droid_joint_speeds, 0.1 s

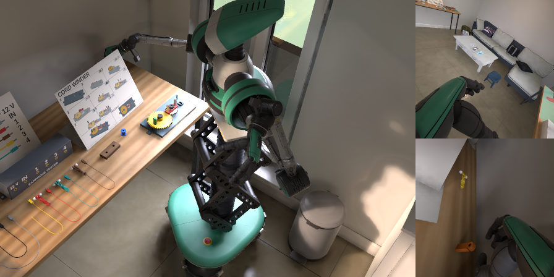R joints -7 49 23 66 70 -38 -59, 406 -682 80, 14 -36 -92, 98 15 9, 17, tips 17 25 106, 17 69 108, 7 43 74, -10 40 66, -21 39 60. L joints -27 54 102 144 66 -115 107, 222 502 569, 85 -1 -53, 8 -98 15, 96, tips 15 12 123, 21 -106 124, 4 -106 125, -13 -107 122, -28 -104 102. Torso joints 342. Base. Camera 621 1323 1613, -26 -65 -72, -95 30 8

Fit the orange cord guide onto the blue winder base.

[0.07, -0.04, -0.05, -0.11, 0.04, 0.05, -0.12, 0.82, 0.000, 0.000, 0.000, 0.000, 0.000, 0.000, 0.000, 0.000, 0.000, 0.000, 0.000, 0.000, 0.000, 0.000, 0.000, 0.00, 0.00, -0.01, 0.00, -0.01, 0.01, 0.00, 0.00, 0.000, 0.000, 0.000, 0.000, 0.000, 0.000, 0.000, 0.000, 0.000, 0.000, 0.000, 0.000, 0.000, 0.000, 0.000, 0.000, 0.000, 0.000, 0.00]
